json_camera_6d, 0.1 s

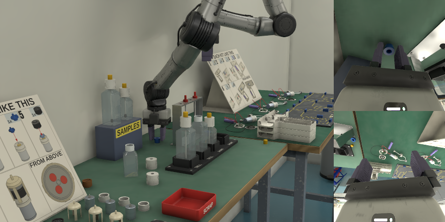R 171 -228 1946, 2 98 21, 15 -21 96, 94. L -35 94 1700, 2 98 21, 97 3 -23, 30. Base. Camera 479, -2 -98 -21
{"right": {"position": [0.171, -0.228, 1.946], "rotation": [-0.988, -0.015, 0.152, 0.152, -0.214, 0.965], "gripper": 0.094}, "left": {"position": [-0.035, 0.094, 1.700], "rotation": [0.235, -0.208, 0.949, 0.972, 0.033, -0.234], "gripper": 0.030}, "base": [0.000, 0.000, 0.000]}

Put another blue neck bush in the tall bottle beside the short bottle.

{"right": {"position": [0.171, -0.228, 1.946], "rotation": [-0.988, -0.015, 0.152, 0.152, -0.214, 0.965], "gripper": 0.094}, "left": {"position": [-0.035, 0.093, 1.700], "rotation": [0.235, -0.207, 0.949, 0.972, 0.033, -0.234], "gripper": 0.016}, "base": [0.000, 0.000, 0.000]}
